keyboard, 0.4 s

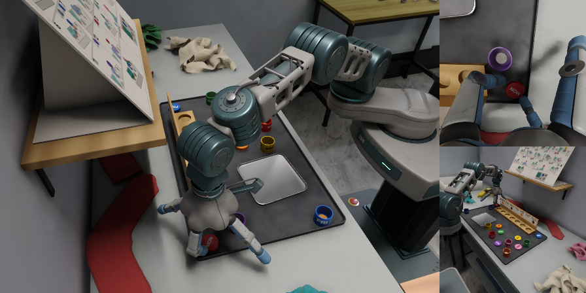R -26 618 375, 0 100 0, -48 0 -88, 46, tips 0 -32 158, 125 0 138, 0 32 157, -124 0 138. Base. Camera 650, -1 69 73, 100 1 0

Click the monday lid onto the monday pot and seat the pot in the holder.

> d4 f6 w7
